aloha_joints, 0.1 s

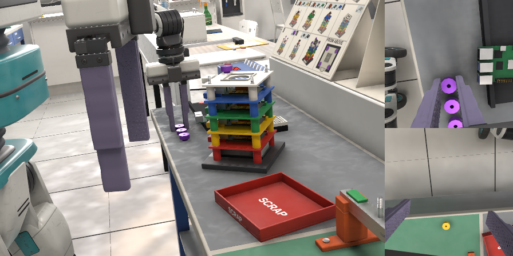R joints -28 111 26 105 107 -82 23, 403 -429 208, 0 0 -100, 0 100 0, 128. L joints 73 59 -95 115 74 -76 -19, 388 262 16, 0 0 -100, 98 22 0, 24. Torso joints 380. Base. Camera 510 -901 379, -7 95 -30, 99 4 -11
[1.275, 1.037, -1.654, 2.004, 1.286, -1.329, -0.339, 0.18, -0.486, 1.934, 0.456, 1.826, 1.868, -1.437, 0.403, 1.00, 0.380, 0.000, 0.000, 0.000]

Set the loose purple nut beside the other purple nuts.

[1.275, 1.037, -1.654, 2.005, 1.286, -1.329, -0.339, 0.28, -0.486, 1.934, 0.456, 1.826, 1.868, -1.438, 0.403, 1.00, 0.380, 0.000, 0.000, 0.000]
